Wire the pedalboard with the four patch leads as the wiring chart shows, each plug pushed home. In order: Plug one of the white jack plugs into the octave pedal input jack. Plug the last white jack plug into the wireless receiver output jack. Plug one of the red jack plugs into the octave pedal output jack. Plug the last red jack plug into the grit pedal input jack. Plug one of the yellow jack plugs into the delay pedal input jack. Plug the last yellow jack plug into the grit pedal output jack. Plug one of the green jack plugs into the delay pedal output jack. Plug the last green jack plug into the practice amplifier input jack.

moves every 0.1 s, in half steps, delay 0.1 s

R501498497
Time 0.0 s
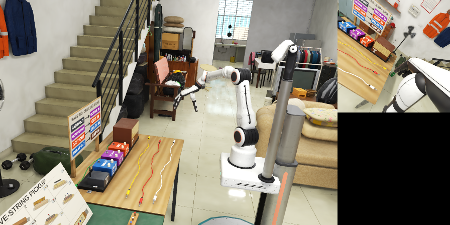C519 R542658736500600500401500517136t521485675i530648677m506649678r482650673l460647646e612572641

R501492497
R501478497e500482500
R501462497e500464500
R502452499e500456500
R502452499e500458500
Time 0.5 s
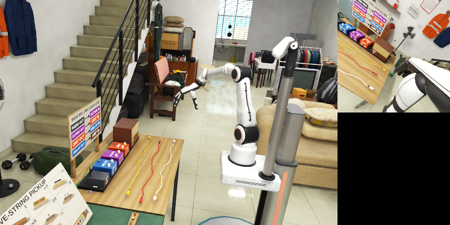C519 R542652736500600500401500516136t521485675i530648677m506649678r482650673l460647646e612568641

R499454498e500458500
R499464498e498458501
R501482497e499472503
hold
hold
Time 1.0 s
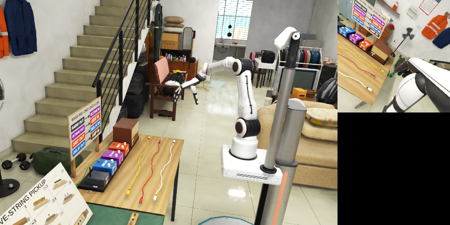C519 R542644736500600500401500516136t521485675i530648677m506649678r482650673l460647646e612557641

hold
hold
hold
B506500500
B518499500
B532497500
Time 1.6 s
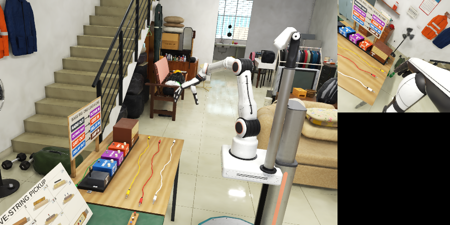C519 R542644736500600500401500516136t521484675i530648677m506649678r482650673l460647646e611557642

B544496500
B553496500
B558496500
B558496500
B554496500
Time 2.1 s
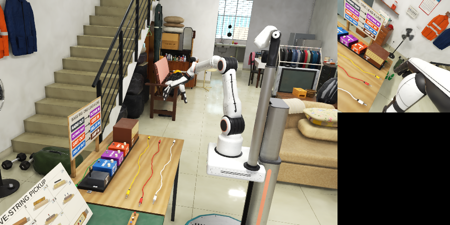C519 R518644742500600500401500517136t521484675i530648677m506649678r482650673l460647646e587557647

B546497500
B535497500
B523498500
hold
hold
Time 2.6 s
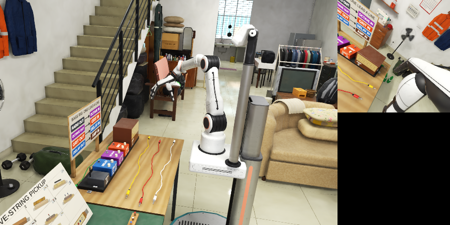C519 R495644747501600500401501516136t521484675i530648677m506649678r482650673l460647646e565557653

hold
hold
hold
hold
hold
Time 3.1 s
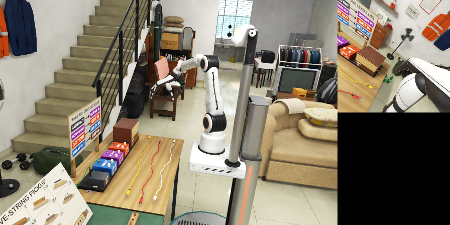C519 R495644747500600500401500516136t521484675i530648677m506649678r482650673l460647646e565557653

hold
Ri498500500m500488500r500497501
Ri496500500m500457491r500465500l501486506
Ri493500499m501426462r501423476l505444506
Ri494500499m503432441r503419439l510414476
Rm505463442r503451431l509430438
